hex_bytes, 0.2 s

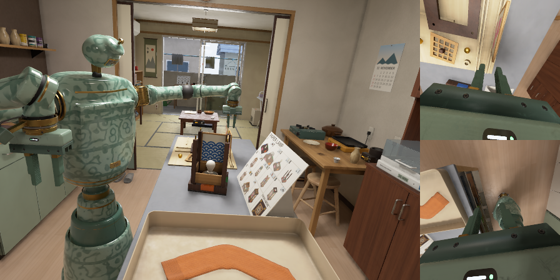R -361 285 507, 0 100 0, -100 0 -4, 40. L 153 341 1404, 2 100 -1, 100 -2 0, 23. Base. Camera 1405, 2 30 95, 100 -7 0

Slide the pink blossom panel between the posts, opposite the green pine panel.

800800800800800800A239DC83F8877F87FF7DECAC800800800
